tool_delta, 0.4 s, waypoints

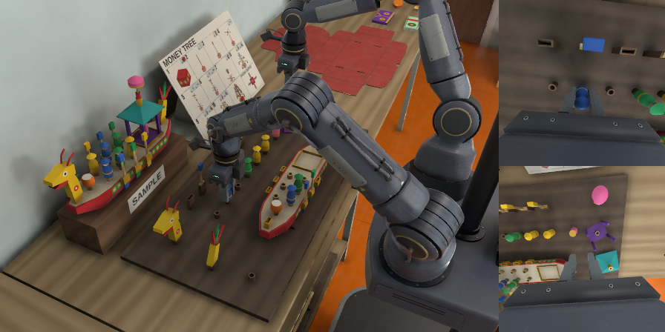R 123 770 1258, 0 100 0, 44 0 90, 22. L -56 917 962, 0 100 0, 44 0 90, 22. Base. Camera 1746, 0 65 76, 100 0 0

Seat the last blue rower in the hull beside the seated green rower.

R500500500500500500500 L478512458500500501497 B500500500
